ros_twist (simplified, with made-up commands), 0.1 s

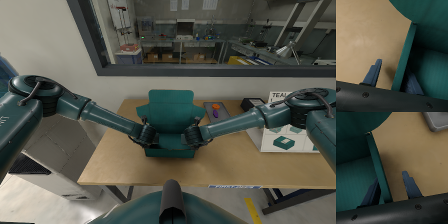R 467 -125 25, 49 -20 -85, -11 -98 17, 43. L 471 128 26, 50 20 -84, 10 -98 -17, 43. Base. Head 2 40. Camera 111 2 524, 77 2 -64, 3 -100 0

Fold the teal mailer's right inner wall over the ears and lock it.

right_twist: {linear: {x: 0.004, y: -0.001, z: -0.002}, angular: {x: 0.00, y: 0.00, z: 0.00}}
right_gripper: {position: 0.043}
left_twist: {linear: {x: 0.000, y: 0.000, z: 0.000}, angular: {x: 0.00, y: 0.00, z: 0.00}}
left_gripper: {position: 0.043}
cmd_vel: {linear: {x: 0.000, y: 0.000}, angular: {z: 0.00}}
head: {pan: 0.00, tilt: 0.00}
